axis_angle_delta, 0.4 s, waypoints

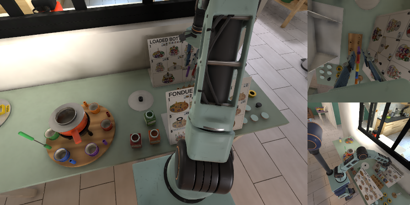R 532 -211 232, -3 2 -100, 90 44 -2, 28. Base. Camera -10 118 750, 55 -13 -83, -23 -97 0

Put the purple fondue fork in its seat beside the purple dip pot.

position: 0.0 0.0 -1.9; rotation: 0.52 -0.85 0.00 0.7
base: 0.0 0.0 0.0
